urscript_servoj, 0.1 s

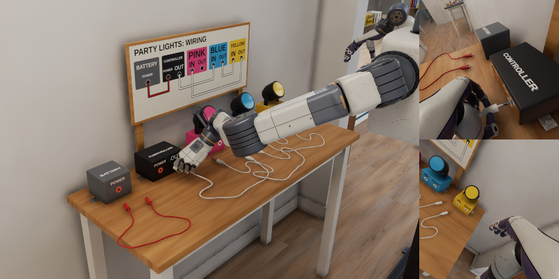R joints -10 60 48 130 72 -100 16, 376 -442 1110, 0 0 -100, 100 0 0, 96, tips 15 -12 123, 21 106 124, 4 106 125, -13 107 122, -28 104 102. L joints 59 38 -82 80 29 -87 145, 637 321 824, 36 -4 -93, -3 -100 3, 3, tips 18 -33 106, 19 -57 107, 6 -45 63, -10 -43 56, -22 -42 51. Torso joints 736. Base. Camera -232 1178 1519, 60 -68 -43, -75 -66 1
servoj([-0.1683, 1.0438, 0.8299, 2.2691, 1.2635, -1.7536, 0.2797]) # right
rq_move(0) # right
set_thumb([0.015, -0.012, 0.123]) # right
set_index([0.021, 0.106, 0.124]) # right
set_middle([0.004, 0.106, 0.125]) # right
set_ring([-0.013, 0.107, 0.122]) # right
set_little([-0.028, 0.104, 0.102]) # right
servoj([1.0358, 0.6678, -1.4374, 1.3931, 0.5102, -1.5237, 2.5344]) # left
rq_move(247) # left
set_thumb([0.018, -0.033, 0.106]) # left
set_index([0.019, -0.057, 0.107]) # left
set_middle([0.006, -0.045, 0.063]) # left
set_ring([-0.010, -0.043, 0.056]) # left
set_little([-0.022, -0.042, 0.051]) # left
set_torso([0.736])
set_base([0.000, 0.000, 0.0000])

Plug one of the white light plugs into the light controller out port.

servoj([1.0364, 0.6648, -1.4365, 1.3874, 0.5092, -1.5218, 2.5329]) # left
rq_move(255) # left
set_thumb([0.018, -0.036, 0.104]) # left
set_index([0.020, -0.051, 0.104]) # left
set_little([-0.021, -0.042, 0.050]) # left
set_base([0.000, 0.000, -0.0001])
